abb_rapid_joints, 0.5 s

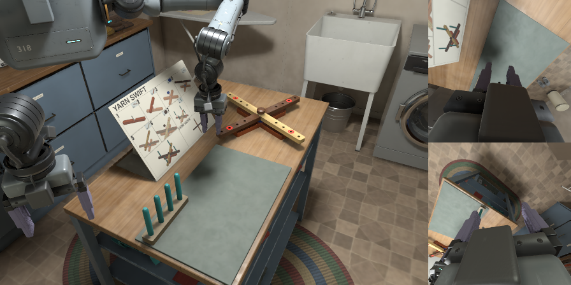R joints 83 -15 6 10 -64 -99 78, 660 -10 332, 0 0 -100, 0 -100 0, 94. L joints 27 86 -42 128 -81 -12 -85, 301 410 186, 0 0 -100, 56 83 0, 36. Torso joints 787. Base. Camera 1119 132 789, -75 26 -61, 35 94 -3
T_ROB_R: MoveAbsJ [83.1,-15.4,5.8,10.5,-63.8,-98.5,78.2], vmax, fine, tool0;
T_ROB_R: g_MoveTo 94.0;
T_ROB_L: MoveAbsJ [27.4,86.0,-41.6,128.1,-81.1,-11.5,-84.8], vmax, fine, tool0;
T_ROB_L: g_MoveTo 35.5;
Set_torso [787.1];
Set_base [0.0,0.0,0.0];

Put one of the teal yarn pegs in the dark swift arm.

T_ROB_R: MoveAbsJ [83.0,-15.4,5.7,10.6,-63.8,-98.4,78.2], vmax, fine, tool0;
T_ROB_L: MoveAbsJ [56.4,79.2,-69.7,126.8,-83.4,-12.4,-79.5], vmax, fine, tool0;
Set_torso [788.2];
Set_base [-0.1,0.0,0.0];
